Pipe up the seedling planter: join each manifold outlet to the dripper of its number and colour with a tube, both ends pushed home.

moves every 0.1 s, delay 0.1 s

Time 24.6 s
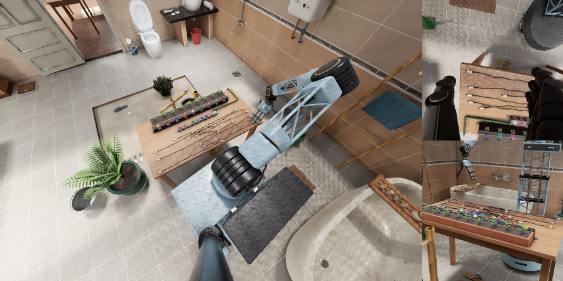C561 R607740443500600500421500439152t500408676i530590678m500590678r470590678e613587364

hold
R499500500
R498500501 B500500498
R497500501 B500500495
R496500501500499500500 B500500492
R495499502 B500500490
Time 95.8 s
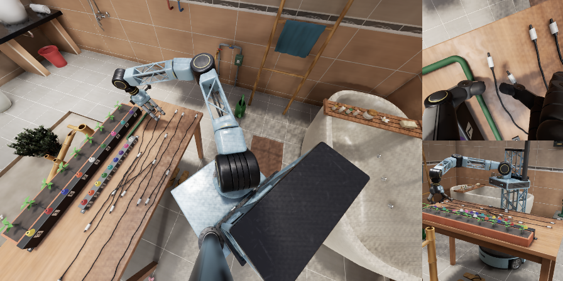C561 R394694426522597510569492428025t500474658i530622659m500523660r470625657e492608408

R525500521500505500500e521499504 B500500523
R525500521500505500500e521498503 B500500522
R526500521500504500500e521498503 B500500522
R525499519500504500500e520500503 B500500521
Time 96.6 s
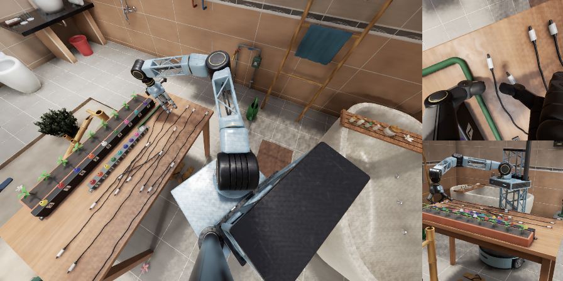C561 R415694442523597507559491420025t500474658i530622659m500523660r470625657e510607411

R524500515500504500500e517498501 B500500519
R525499515500504499500e517501501 B500500518
R524499514500504499500 B500500518
R522500513500504500500 B500500517
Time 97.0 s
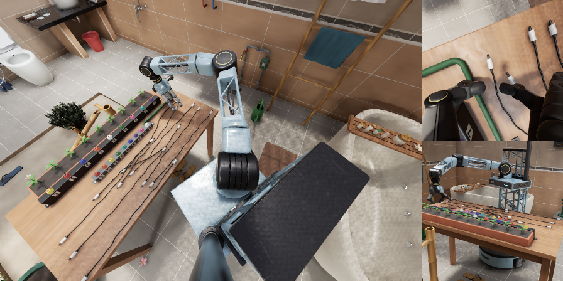C561 R425694449524597505554491417025t500474658i530622659m500523660r470625657e517607412

R521500512501504500500 B500500517
R522500512501504500500e516500500 B500500516
R521500511500503500500e516502500 B500500516
R520500511500503500500e514502500 B500500515
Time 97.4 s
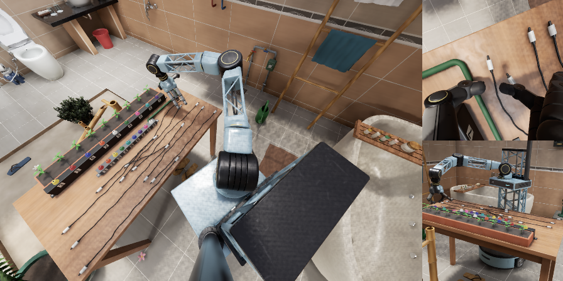C561 R434694454524597504550492414025t500474658i530622659m500523660r470625657e524606412

R520499510500503500500 B500500515
R519500509500503500500 B500500514
R519500509500503500500 B500500513
R518500508500503500500e512500499 B500500512
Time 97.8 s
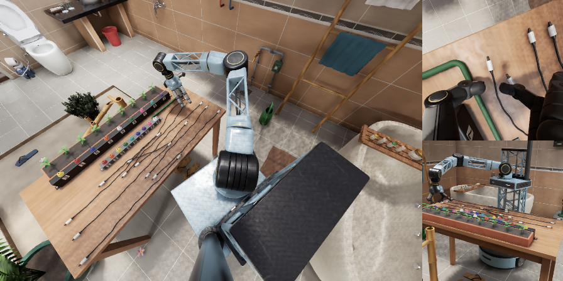C561 R442694458524597503546492411025t500474658i530622659m500523660r470625657e530606411

R517499508500503500500e512502499 B500500511
R516500507 B500500511
R515500507500502500500 B500500510
R514500505500502499500 B500500510
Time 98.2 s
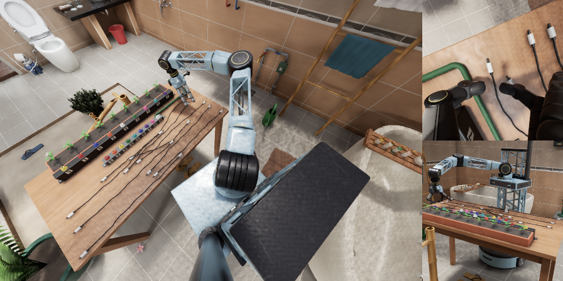C561 R450694462524597502542492410025t500474658i530622659m500523660r470625657e535606411

R514500506500502499500 B500500509
R512500505500502500500e509502499 B500500508
R511500504500502500500 B500500507
R511500504500502500500 B500500507
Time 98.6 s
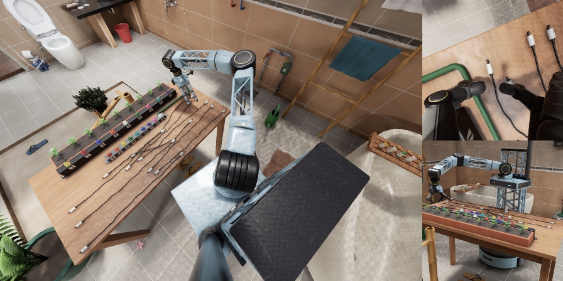C561 R455694464524597501540491409025t500474658i530622659m500523660r470625657e539606410

R510499504 B500500506
R509499503500501500500 B500500505
R508500503500501500500 B500500504
R507500503500501500500 B500500504
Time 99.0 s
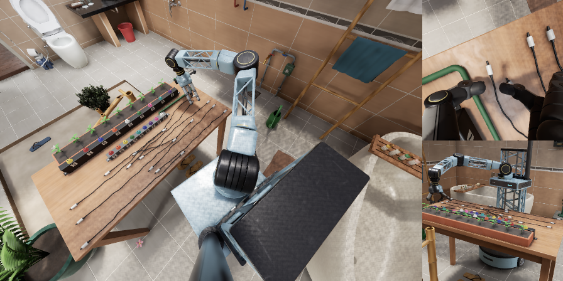C561 R459694466524597501538491408025t500474658i530622659m500523660r470625657e542605410

R506500502500501500500
R505500501500501500500 B500500502
R504500501e503503500
R503500501
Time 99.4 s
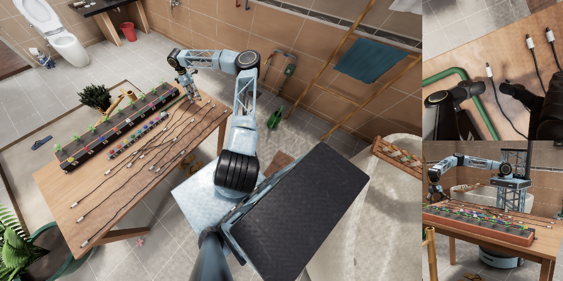C561 R462694467524597501536491407025t500474658i530622659m500523660r470625657e543605409

R503500501500501500500
hold
hold
R500499499500499500500
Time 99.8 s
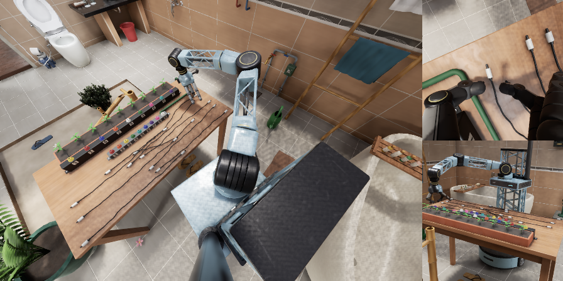C561 R463694467524597500535491407025t500474658i530622659m500523660r470625657e544606409

R500494494501492499500t500497500m500504500
R501488489502484499500t500493500m500507500
R501487483503476499500t500490501m500510500e516485494
R501491478502470498500t500491501m500509500e520488493
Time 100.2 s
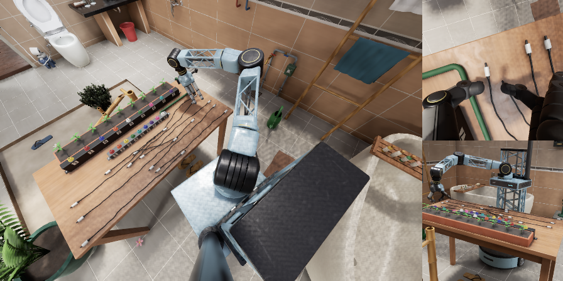C561 R464691464525597506549493413033t500471658i530622659m500527660r470625657e546602409

R502500475500467498500t500494500e522493493
R501507475498468499500e521498494
R502513480496475501500e517504496
R501514486496483502500e515508497
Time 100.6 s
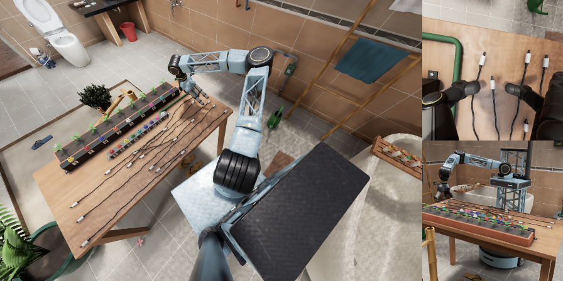C561 R464692454521596517583492444047t500464658i530622659m500535660r470625657e555599406

R501510492498491501500
hold
hold
hold
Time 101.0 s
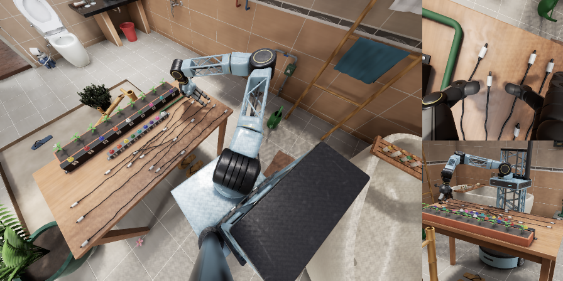C561 R464695451518597517589491455048t500463658i530622659m500535660r470625657e559601405

R499508500499502500500t500501500i500502498m500498500
R498516499499503500500t500504500m500495500
R497522499500504500500t500508500m500491500e496515504
R498522499500503500500t500510500m500489500
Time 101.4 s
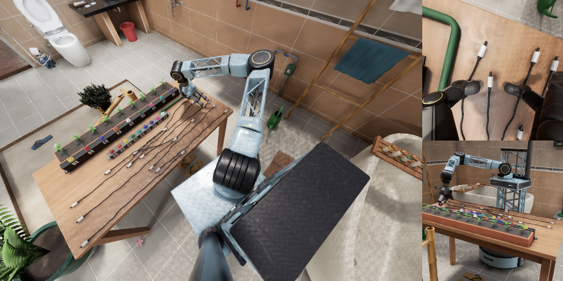C561 R464699451518597515587491452044t500465658i530622660m500532660r470625657e558602405

R498519499t500506500m500494500
R499515500t500504500m500495500
R500508499t500502500
Rt500502500
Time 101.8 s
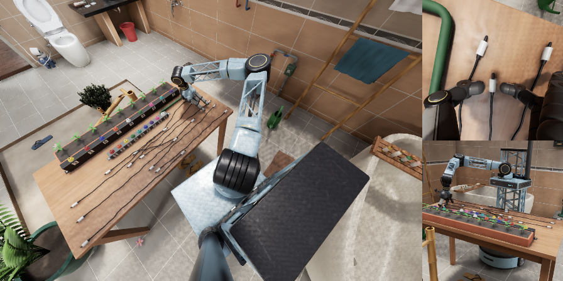C561 R463706451518597515586491450028t500473658i530621660m500524660r470625657e556607407

R501503499t500499500m500498499
Rt500502499i500502498m500494498r500499501
Rt500506497i500499501m500488494r500495504
Rt500514494i500497503m500478488r500493506
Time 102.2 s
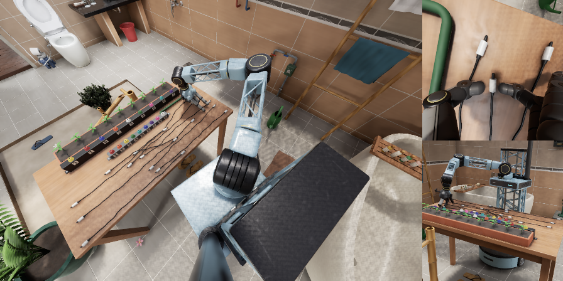C561 R463706451518597515586492450023t500473657i530621661m500519659r470624657e556607407

Rt500522489i500495504m500470480r500492506
Rt500523488i500493505m500472481r500492506
Rt500523488i500493505m500474484r500492506
R501499500t500521488i500492506m500481492r500492505
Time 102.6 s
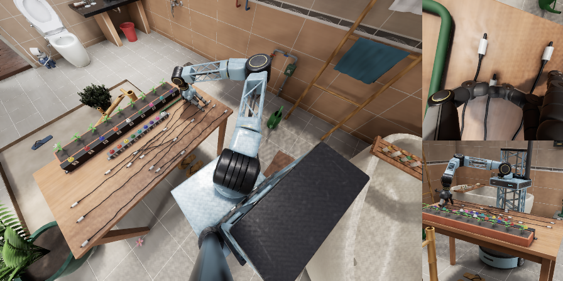C561 R463706451518597515586492450000t500482655i530614666m500501648r470615665e556607407

R501496500500501500500t500522487i500492505m500480491r500492505e501502500
R501493500t500523486i500493504m500477488r500492505
R500488498500499500500t500523485i500497502m500475484r500492505
R493479493502496499500t500522486i500495503m500476485r500492505
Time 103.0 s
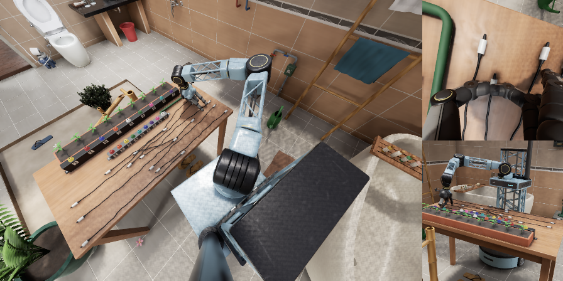C561 R463704451518597515586492450000t500485657i530605672m500502653r470606671e556608406

R486471486506493498500t500524483i500495503m500472480r500493504e493477498
R483471484507494498500t500524483i500497501m500471479e492478498
R490483490504497499500t500525482i500499500e495488499
R497495497i500498501r500498500
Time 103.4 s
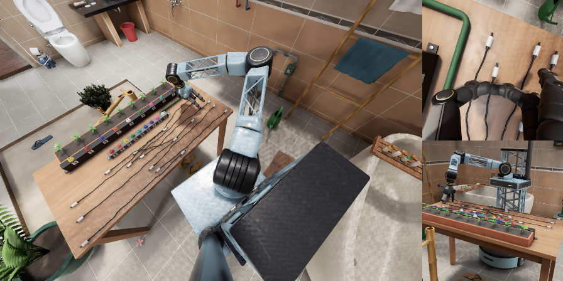C561 R458693446519595523590493456000t500486658i530601674m500502655r470598675e555599406

R500500500500500500500i500496502m500470477
Rt500523483i500493503m500473480r500495502
Rt500520485i500492504m500477483r500491504
R501492501499499498500t500514489i500499501m500484488r500498501
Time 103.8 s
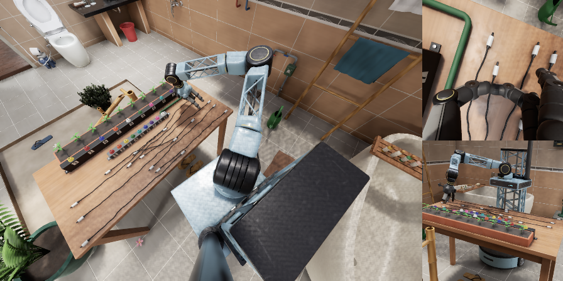C561 R458693446519595524590493456000t500486659i530596676m500503656r470595676e554598406

R502480503499497495500t500497496i500515492m500507499r500515492e493487499
R504466506498499496500t500479499i500526484m500529504r500531481e497480496
R507460509497502499500t500474501i500524484m500535506r500527483e504481494
R510473510496506503500t500478502i500516488m500528505r500519487
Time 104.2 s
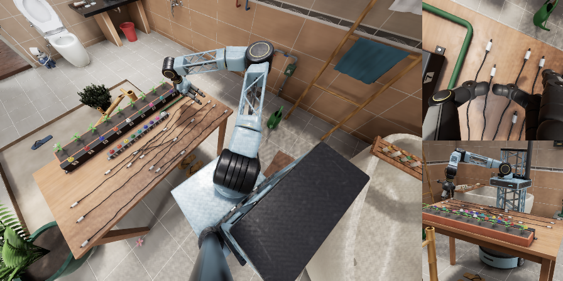C561 R459683448522595522590489458016t500477657i530613667m500516657r470612667e553593405

R509497509495507505500t500488501
R507510507496505504500t500496500i500504496m500504500
R503507504499502502500
Rt500501500i500502498m500499500r500501499
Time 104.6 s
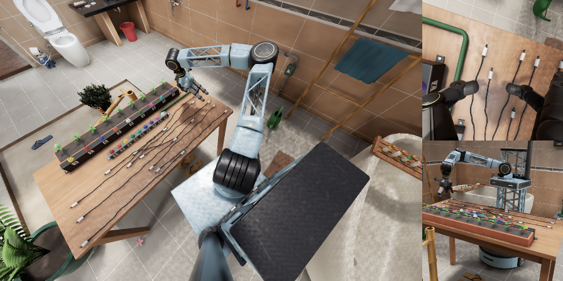C561 R462681451519597515587491451052t500461658i530622659m500537660r470624658e557593403

Ri500504496
Ri500504497m500498500
R500507499500502500500t500505499m500495500
R501516499500504500500t500508499m500491500e499511503
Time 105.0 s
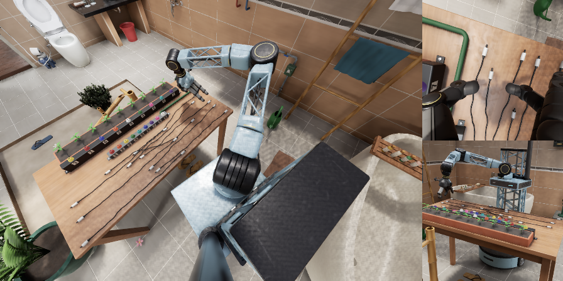C561 R462681451519597516587491451050t500462658i530623659m500535660r470625657e557593404

R501524499500505500500t500511500m500489500e499516504
R501527499500505500500t500510500m500495500e498516504
R500528499500505500500t500506500m500495500e497515504
R501528499500505500500t500503500m500497500e497515504
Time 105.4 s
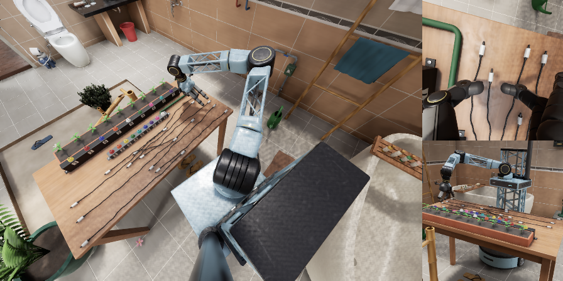C561 R462691450520597514583491445030t500472658i530625657m500526660r470625657e556598405

R502528499500505500500t500502500m500497500e497516504
R502528499500505500500t500498499m500498499e499516503
R501524500t500503498i500496503m500491497r500496503e500513502
R500519500t500501500i500500499m500499500r500501500e498510502
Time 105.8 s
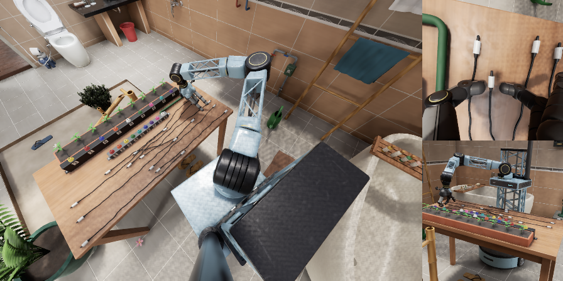C561 R463703450521597512579491439026t500473658i530624657m500523660r470625657e555605407

R500510500t500503499i500499500m500497499r500500501e499505501
Rt500501501i500503498m500504502r500502498e501503500
R500502499500500500500t500500501i500501499m500503501
Ri500501500
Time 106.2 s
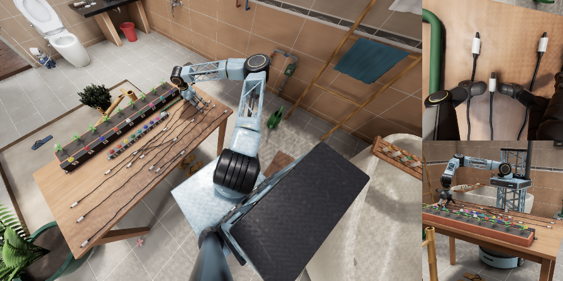C561 R463706450520597513579492439022t500476657i530625657m500520659r470623658e555608407

hold
Rt500500501m500499500
Rt500504501m500496500
Rt500505501m500495500
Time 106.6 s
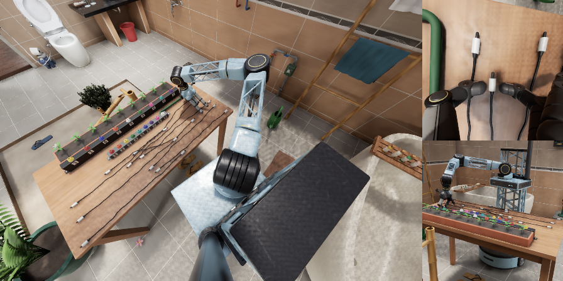C561 R463706450520597513579492439023t500476657i530625657m500522660r470619662e555608407

Rm500495500
Rt500504500m500495500
Rt500503500m500495500
Rt500503500m500495500
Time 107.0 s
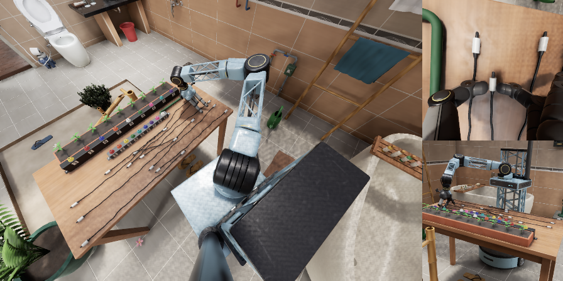C561 R463706450520597513579492439013t500479658i530624657m500516660r470619662e555608407

Rt500504500m500495500
R501502500m500499500
Rt500505497i500499500m500491495r500505496
Rt500514491i500496503m500476484r500501499
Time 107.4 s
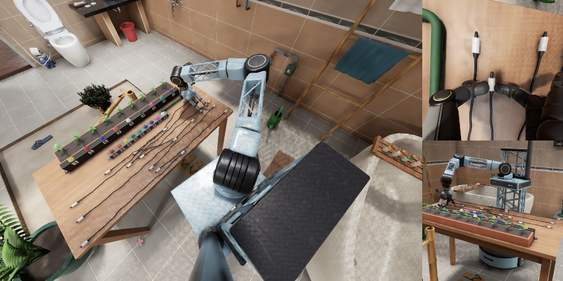C561 R463706450520597513579492439008t500482658i530624658m500513660r470619662e555608407

Rt500522486i500493506m500466473r500497502
Rt500523485i500493506m500465472r500493505
R501499499i500494504r500493505
R501497500t500524484i500495504m500464471r500495503
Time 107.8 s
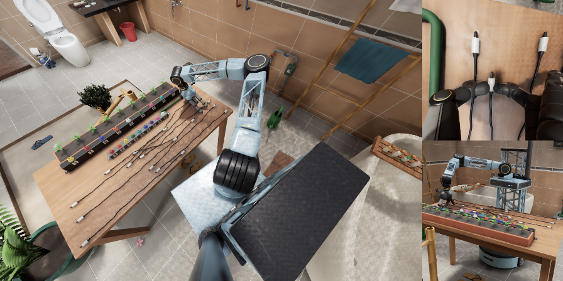C561 R463706450520597513579491439006t500482657i530614666m500511660r470614666e555608407

R500493500i500495503r500496503
R499489500t500525483i500493504m500463469
R495481495502497500500t500524483i500495503m500463469e500487498
R488472488505494498500t500521486i500492504m500467474r500499500e495480498
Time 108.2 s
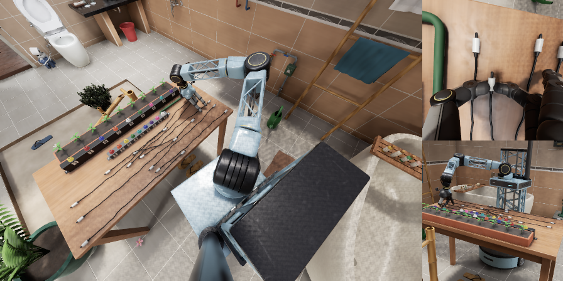C561 R463703450521597513579491439005t500483658i530606671m500512661r470607671e555606407

R478462478510492499500t500518488i500492505m500471479r500496502e491471497
R469455471514492501500t500515491i500491504m500475484r500496502e487466496
R464456464514494504500t500512493i500492504m500480487r500502499e488466495
R460461461512497507500i500497501m500479487r500507496e486476497
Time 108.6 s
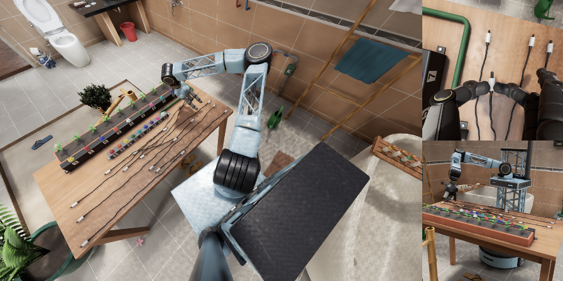C561 R453687441518594530585500448005t500483658i530597676m500511661r470598676e552595406

R457470458508500512500t500515491i500498501m500476484r500508495e489487499
R455477457505503518500t500518489i500499500m500472480r500506496e493498501
R454484456500507523500t500520487m500469477e499510503
R454491456495510527500t500522485m500466473e505526506
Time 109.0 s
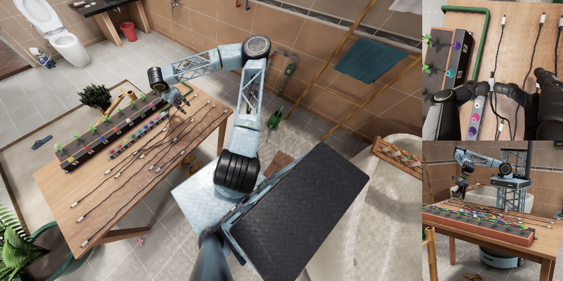C561 R434675423501591540582523447005t500483658i530594677m500511661r470603673e547588405

R456496459491511528500t500524483m500463469e507536507
R459499461488512529500t500524482m500463468e510544507
R462500464485513529500e512551506
R463501465484513528500e512558506
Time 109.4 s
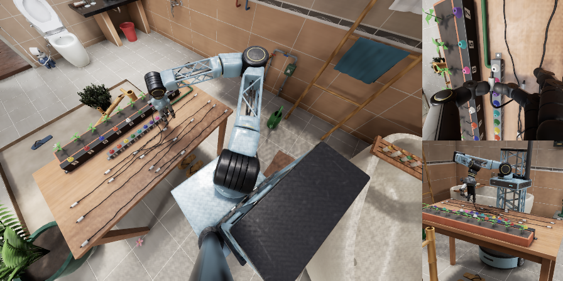C561 R416672406471590531558543431005t500483658i530594677m500511661r470603673e548600408

R464502467483512527500e509564504
R463503466482511527500e504567501
R462503465480511526500e501553499
R461503464480511526500e498533499
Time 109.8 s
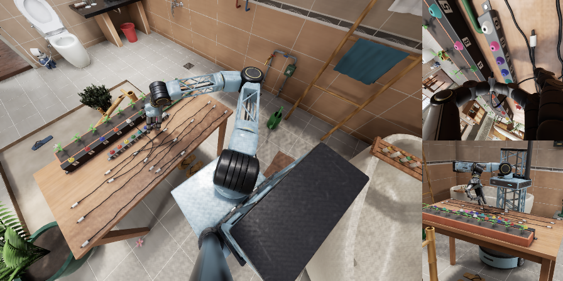C561 R400673391443580518528540412005t500483658i530594677m500511661r470603673e550623409

R458501462479509526500e495516500
R456504459479507526500e488521501
R453503457480504524500e478525502
R452504454482500523500e471533501
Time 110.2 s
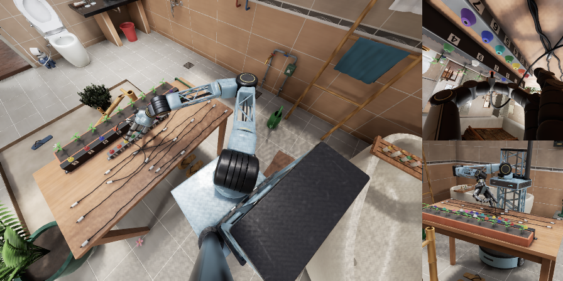C561 R381673375420559507504518402005t500483658i530594677m500511661r470603673e546633410

R453505456486496520500e467538499
R455506459489493518500e468550495
R455508461492489516500e466548493
R453513459495484514500
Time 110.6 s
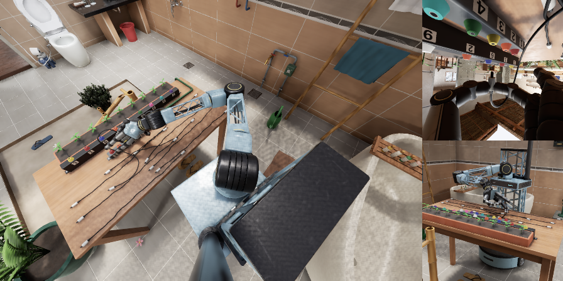C561 R362674356407536492508500400005t500483658i530594677m500511661r470603673e533648410

R457517464498483511500
R468520473500487507500
R482517486501492503500e481508497
R493510495e492505498
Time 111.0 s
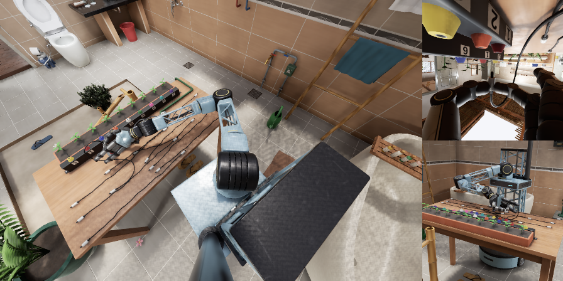C561 R346679342407524473528500404005t500483658i530594677m500511661r470603673e518658408

R498504500e499501500
Rt500522484i500499500m500466472r500504498
Rt500519487i500494502m500470477r500501499
Rt500516490i500492503m500474482r500499500
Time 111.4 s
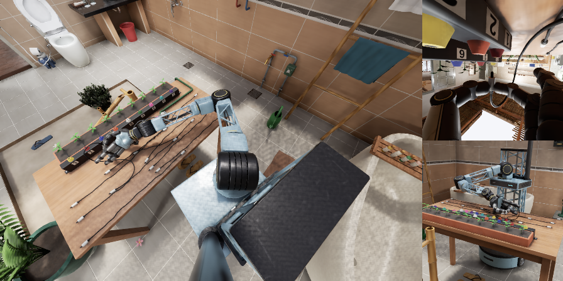C561 R345681342407524471529500404005t500483658i530593677m500511661r470605672e515659408

Rt500513492i500494502m500479486
Rt500512492i500501500m500480487r500497502
Ri500504499r500497502
Rt500512493i500506498r500498501e499493502
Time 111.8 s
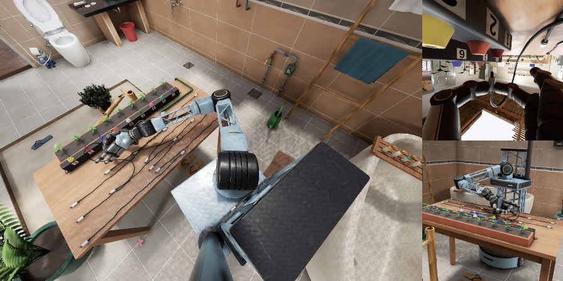C561 R345681342407524471529500404005t500483658i530588679m500511661r470602674e515659408

Rr500502499e498489503
Re498489503
R500505497500500501500i500502499r500501499
R500510494499500501500r500503498
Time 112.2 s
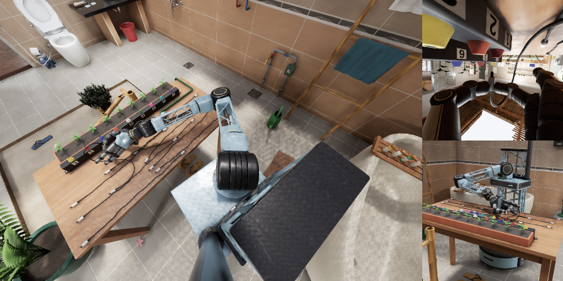C561 R345681342407524471529500404005t500483658i530593677m500511661r470604673e515656408

R501514495e500513496
R501513498r500499500e500506498
R500510500r500498501e500501500
R500507500
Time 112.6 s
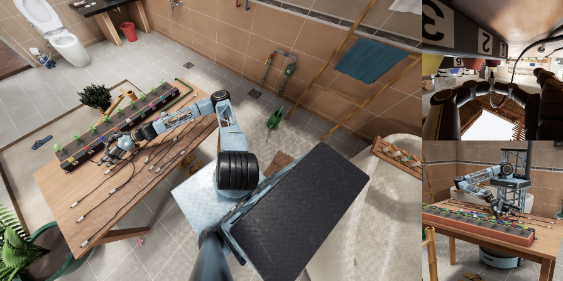C561 R345687340407522471529499404005t500483658i530594677m500511661r470603673e515660407

R500504500r500497501
R500503500
R500503500
R500503500r500496502
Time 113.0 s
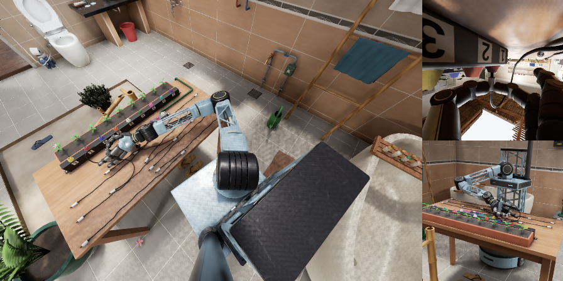C561 R345688340407522471529499404005t500483658i530594677m500511661r470600674e515661407

Rt500513492r500495502
Rt500514491m500477484
Rt500517489m500473481
Rt500519487m500470477
Rt500522484m500466472
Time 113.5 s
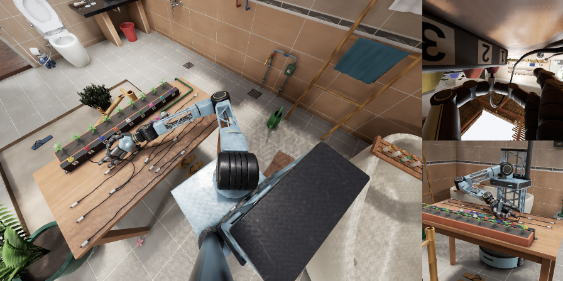C561 R345689340407523471530500404005t500483658i530594677m500511661r470594676e515661407

Rt500524482m500463468
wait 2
R500497500
R500493500
R500491500t500523483m500465470r500499500
R500493500t500520486i500496501m500468475r500496502e500499500
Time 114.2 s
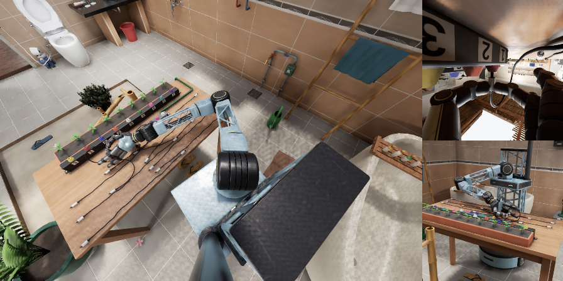C561 R345688340407523471529500404005t500483658i530594677m500511661r470594676e515660407

R500496500t500517489i500492503m500472480r500491503e501503499
Rt500514491m500477485e500502499
Rt500512492i500498501m500480487r500498501
Ri500503499r500504499
